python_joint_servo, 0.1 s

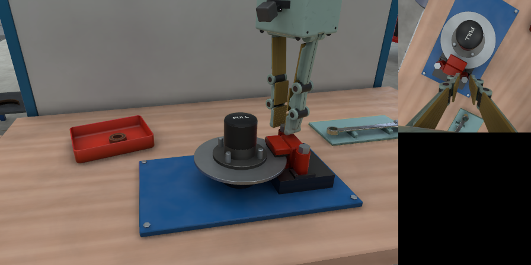R joints 40 46 88 0 46 30, 695 -560 111, 0 0 -100, 94 34 0, 28. Torso joints 145. Camera 144 -305 372, 89 -14 -44, -16 -99 -3
arm.servo_j([0.699, 0.804, 1.530, -0.005, 0.811, 0.524])
arm.gripper.move(0.028)
torso.move(0.145)

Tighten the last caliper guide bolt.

arm.servo_j([0.698, 0.804, 1.531, -0.006, 0.809, 0.168])
arm.gripper.move(0.029)
